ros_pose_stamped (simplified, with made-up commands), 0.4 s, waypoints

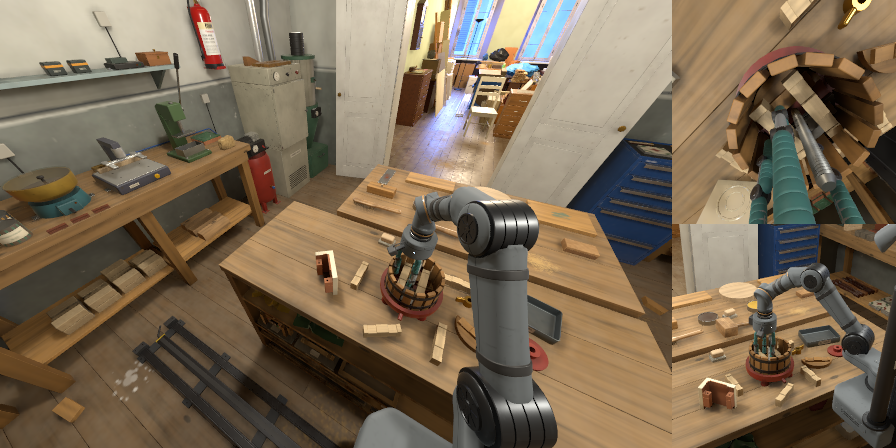R 559 222 102, 1 0 -100, 1 -100 0, 56. Base. Camera 14 210 761, 66 36 -66, 48 -88 0
pose: {position: {x: 0.5585, y: 0.2220, z: 0.1017}, orientation: {x: -1.000, y: -0.003, z: -0.003, w: 0.002}}
gripper: {position: 0.0560}
base: {forward: 0.0000, left: 0.0000, turn_left: 0.000}

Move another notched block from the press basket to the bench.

pose: {position: {x: 0.5581, y: 0.2222, z: 0.0911}, orientation: {x: -1.000, y: -0.003, z: -0.005, w: 0.004}}
